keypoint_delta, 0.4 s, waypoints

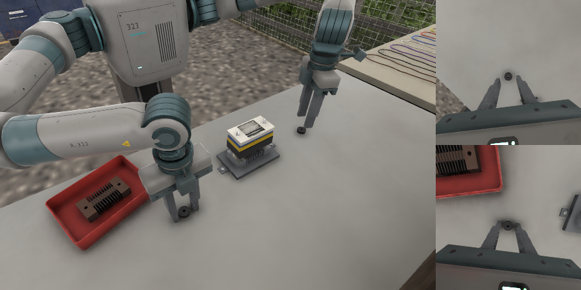R -81 495 295, -1 100 0, 83 0 56, 40. L 256 453 578, 0 100 0, 12 0 -99, 45. Base. Camera 512, -1 70 72, 100 1 0

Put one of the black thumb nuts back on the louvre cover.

R499500500501500500501500500 L501505501501500500500500500 B500500500
